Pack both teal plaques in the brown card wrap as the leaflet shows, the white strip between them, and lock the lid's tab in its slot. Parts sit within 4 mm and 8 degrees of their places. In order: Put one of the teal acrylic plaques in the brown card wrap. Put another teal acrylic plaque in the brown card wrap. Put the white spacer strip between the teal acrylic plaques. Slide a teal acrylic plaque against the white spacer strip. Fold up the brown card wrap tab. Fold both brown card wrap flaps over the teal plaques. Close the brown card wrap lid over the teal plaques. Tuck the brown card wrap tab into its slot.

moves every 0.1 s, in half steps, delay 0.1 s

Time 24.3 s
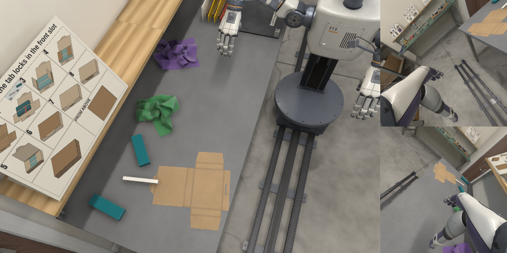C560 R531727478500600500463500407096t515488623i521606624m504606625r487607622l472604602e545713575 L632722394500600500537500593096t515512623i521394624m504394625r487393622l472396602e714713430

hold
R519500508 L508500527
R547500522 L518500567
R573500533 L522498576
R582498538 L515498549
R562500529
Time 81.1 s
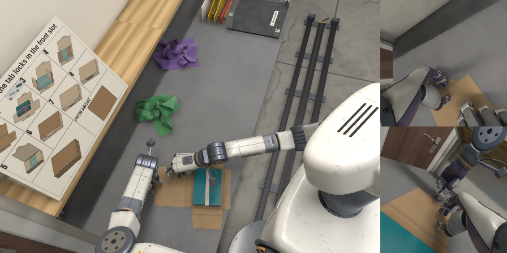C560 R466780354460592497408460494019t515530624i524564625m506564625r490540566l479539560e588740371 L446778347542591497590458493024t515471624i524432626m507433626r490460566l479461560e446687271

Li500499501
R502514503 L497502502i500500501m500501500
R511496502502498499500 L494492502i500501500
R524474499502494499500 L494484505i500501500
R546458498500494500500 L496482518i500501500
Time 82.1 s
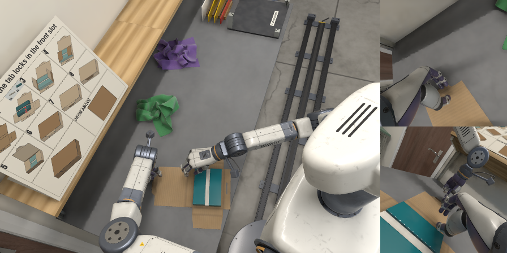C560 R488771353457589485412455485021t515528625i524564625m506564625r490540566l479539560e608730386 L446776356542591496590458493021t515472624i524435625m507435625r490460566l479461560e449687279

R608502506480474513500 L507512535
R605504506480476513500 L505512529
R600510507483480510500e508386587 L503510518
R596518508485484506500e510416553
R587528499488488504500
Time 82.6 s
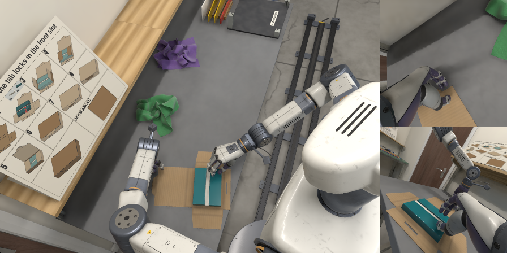C560 R512772353453581465420444477020t515529625i524564625m506564625r490540566l479539560e616705407 L447778362542591496590458493021t515472624i524435625m507435625r490460566l479461560e452689285

R575534496494492502500
R549528495
R523514497
R503504500
hold
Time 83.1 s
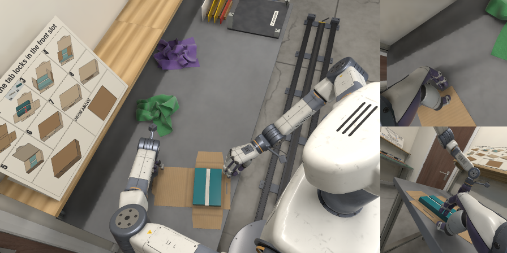C560 R523777352454580461422443476020t515529625i524564625m506564625r490540566l479539560e619702407 L447778362542591497590458493021t515472624i524435625m507435625r490460566l479461560e452689285

hold
hold
hold
L503500500
hold
L502500499
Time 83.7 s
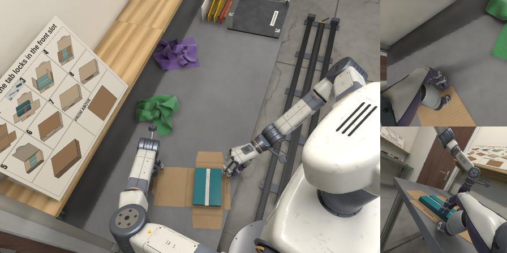C560 R522777353454580461422443476020t515529625i524564625m506564625r490540566l479539560e619702407 L447778362542591497590458493021t515472624i524435625m507435625r490460566l479461560e452689285

hold
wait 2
R497514500 L503510500
R493524500 L506520501
R489522498 L512518499
R486508501 L513508500
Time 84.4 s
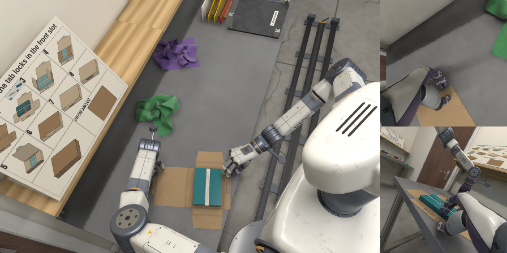C560 R522779353454580461422443476019t516530624i524564625m506564625r490540566l479539560e617704407 L448780362542591497590458493021t515472624i524436625m507435625r490460566l479461560e453690285

R483500500t499498500 L516502498
R484498502t499497500 L516502498
R486498501t497497500
Lm499504499
Rt495501500 L510506500
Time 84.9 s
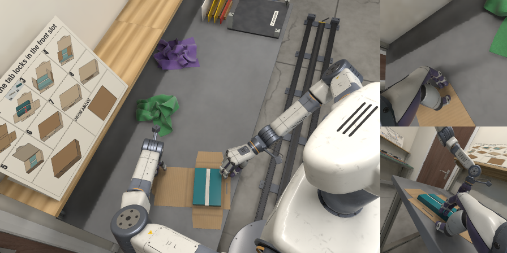C560 R519779353454580461421443476022t518527624i524564625m506564625r490540566l479539560e616704407 L450779361541591497591459493024t515472624i524434625m507431626r490460566l479461560e453690285

Rt495503500 Lm499506499
Rt494503500 Li499502500
Rt493504499 L510498500m499507499
R493498500t493504499 L512484499i500503500m500508498
R493496500t493505499 L512468499
R494494502500500503500t492505499 L514456499i500505499m500511497
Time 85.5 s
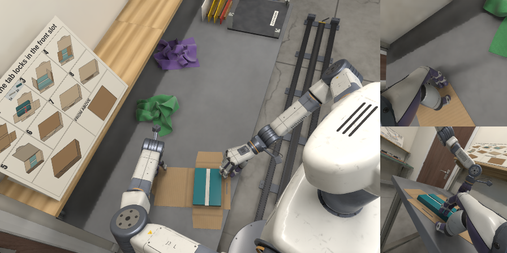C560 R519779352455580461421444476023t517526625i524564625m506564625r490540566l479539560e616704407 L450777361541591497591459493025t515472624i524433626m506430627r490460566l479461560e452688284

Rt492507498 L520452500m499511496
R495496504t492509498 L526452501m499512496e488468494
Rt493510497 L530456500i499504499m499512496
R492496503t493512497 L532458499
R491492504 L529468498m500511496
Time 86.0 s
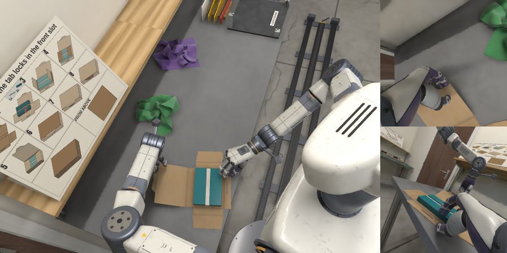C560 R519778352455580460421444476025t515524625i524564625m506564625r490540566l479539560e616704407 L453766361540591497591459493021t515472624i523436625m506434626r490460566l479461560e449681282

R490486503t494514496 L522484499
R485482504t494515496 L513498500i500499500
R481482504t494516496 Li501497500m500504500
R478486504t494516495 Lm500501501
Rt494517495 Lm500499502
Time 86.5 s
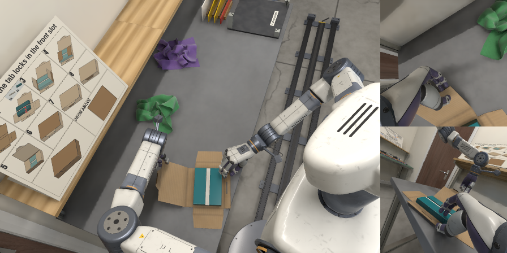C560 R518776353455580461421444476024t515525625i524564625m506564625r490540566l479539560e616703408 L455761361541591497591459493017t515472624i524436625m506442622r490460566l479461560e448680282

R494492502t494517495 L502506499m500498503
R512488499 L488504501m500497503
R523482497t499506498 L478496501m500495501
Rt502498501 L486494501
Rt505490503
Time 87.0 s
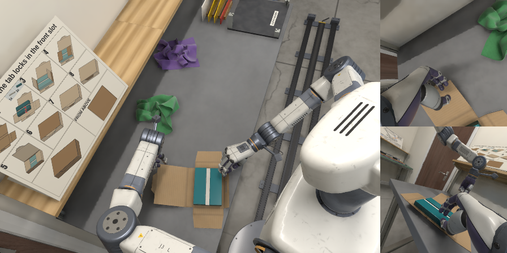C560 R520773353454580461421443476008t510541620i524564625m506564625r490540566l479539560e619701408 L453762361542591496590458493020t515471624i524435625m506437625r490460566l479461560e448680282

Rt505489503
Rt503492502
R500500500
hold
hold
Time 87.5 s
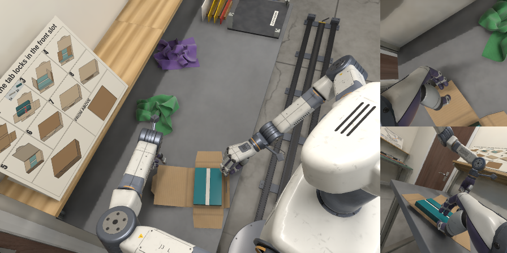C560 R520772353454579461422443476020t515530624i524564625m506564625r490540566l479539560e619701408 L452762361542591497590458493021t515471624i524435625m506436625r490460566l479461560e448680282

hold
R502500499
hold
hold
L500500500
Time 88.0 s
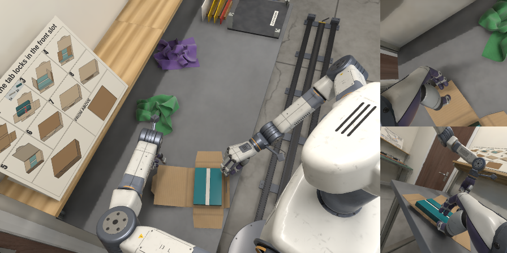C560 R520772352454579461422443476020t515529624i524564625m506564625r490540566l479539560e619701408 L452761361542591497590458493021t515471624i524435625m506436625r490460566l479461560e448680282

R501500504501498502500 L500500497501502502500
R504498519502488509500 L505500484506510511500
R509498536505476516500 L510500467511518522500
R512498546504468519500 L513502455515524526500
R511498544505466516500 L515502451516528528500e480486450
R505500544505466514500 L517502452516528528500e483488450
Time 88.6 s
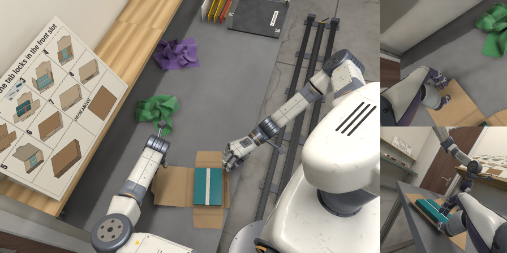C560 R522772359452576456432436463020t515529624i524564625m506564625r490540566l479539560e613695413 L454762355529596499593471479021t515471624i524435625m506436625r490460566l479461560e444678273

R500500540504464512500 L517502452516526528500e484490449
R496504538503464508500 L517502452516526528500
R492504536504464505500 L515504451516526528500t500499500i500499500m500499500
R485504534506464501500 L515504451515528529500i500500501
R481504532506462498500e424490510 L515504451515526529500
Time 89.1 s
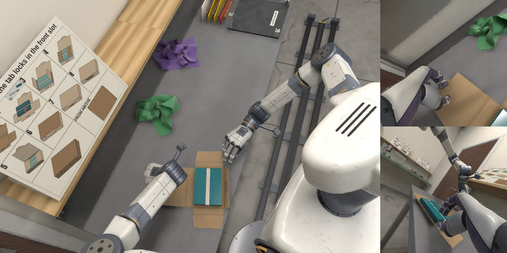C560 R522772368461574445451433444020t515529624i524564625m506564625r490540566l479539560e601693416 L457762344507599508590497456021t515471624i524435625m506435625r490460566l479461560e441677261

R477506530506462495500e415490507 L515502454516526528500i500501500
R475508527507462492500 L515504454516526528500
R471510525507462490500 L517506452516528528500
R469510521506462488500 L518506451516528528500
R469510521508462487500 L521506452517528525500e509532426
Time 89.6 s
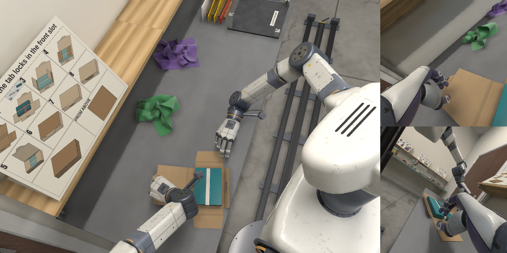C560 R517774374482578440468438428020t515529624i524564625m506564625r490540566l479539560e581692416 L460763333487597521576524439020t515471624i524436625m506435625r490460566l479461560e441682249

R467510520508460487500 L522508453517528522500e514538416
R466508521508460487500 L529510453516530518500e521540409
R467510520506460485500 L533512455515532514500e524532412
R469510521508462487500 L540512457514534509500e526524415
R470510517506464488500 L544516459512536506500m500499500e527516419
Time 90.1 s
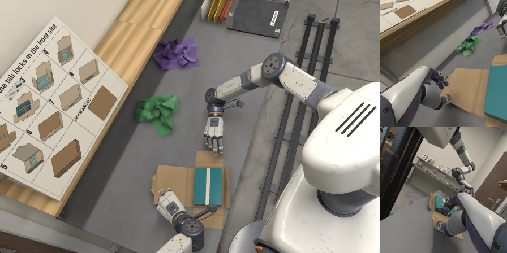C560 R511776379507582443484444419020t515529624i524564625m506564625r490540566l479539560e561694409 L465764324479591536557541429020t515471624i524436625m506435625r490460566l479461560e444688233

R480508510504476492500 L550518460511538502500m500501500e527512427
R491504502 L553520460509538498500e530510430
L558522461509538496500e524504442
L562522463507540492500
L566524465506542491500
